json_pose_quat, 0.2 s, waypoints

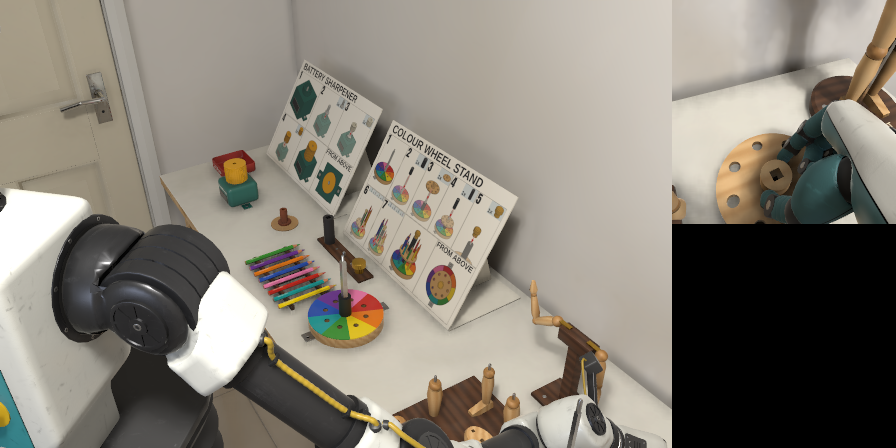R 357 -715 821, 48 -1 -88, -2 -100 1, 17, tips 15 24 124, 15 68 126, 6 43 74, -10 40 66, -21 39 60. Base. Camera -432 -502 1746, 79 25 -55, 27 -96 -5
{"arm": {"position": [0.357, -0.715, 0.821], "rotation": [0.005, 0.969, -0.010, 0.247], "gripper": 0.017, "thumb": [0.015, 0.024, 0.124], "index": [0.015, 0.068, 0.126], "middle": [0.006, 0.043, 0.074], "ring": [-0.010, 0.040, 0.066], "little": [-0.021, 0.039, 0.060]}, "base": [0.000, 0.000, 0.000]}

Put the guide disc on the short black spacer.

{"arm": {"position": [0.356, -0.715, 0.820], "rotation": [0.006, 0.969, -0.010, 0.246], "gripper": 0.000, "thumb": [0.016, 0.032, 0.124], "index": [0.016, 0.059, 0.124], "middle": [0.006, 0.043, 0.072], "ring": [-0.010, 0.040, 0.064], "little": [-0.021, 0.040, 0.058]}}
